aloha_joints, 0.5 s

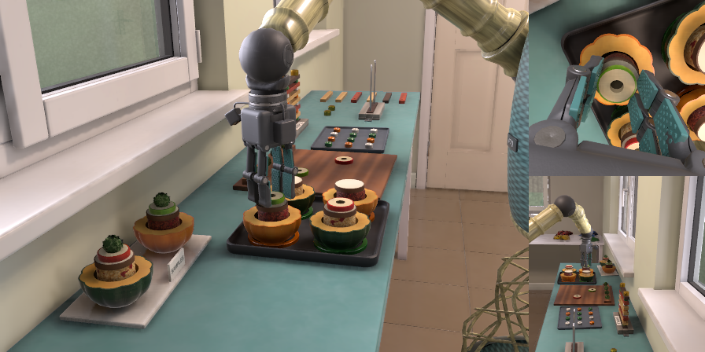R joints 128 -8 55 84 -42 -63 110, 679 275 98, 0 0 -100, -68 -73 0, 42. Torso joints 424. Camera 571 1181 431, 12 -94 -32, -99 -12 -4
[2.237, -0.136, 0.960, 1.464, -0.728, -1.104, 1.921, 0.37, 0.424]

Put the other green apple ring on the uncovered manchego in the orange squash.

[2.246, -0.127, 0.961, 1.473, -0.724, -1.105, 1.918, 0.50, 0.424]
